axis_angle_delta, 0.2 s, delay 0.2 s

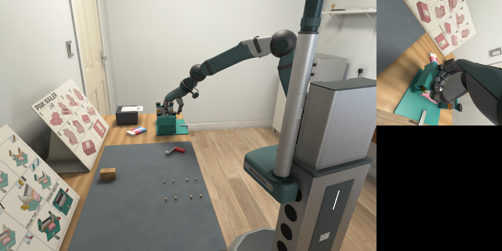R 462 394 117, 26 -12 -96, 41 91 0, 26, tips 15 27 124, 24 68 125, 6 68 125. Base. Camera -608 740 527, 86 -34 -39, -36 -93 1

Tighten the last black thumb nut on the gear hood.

position: 0.0 -0.1 0.0; rotation: 0.60 0.22 -0.77 0.7; gripper: 0.1; thumb: 0.3 3.3 -1.3; index: -0.2 -1.6 -0.5; middle: -0.1 -1.7 -0.7
base: 0.0 0.0 0.0
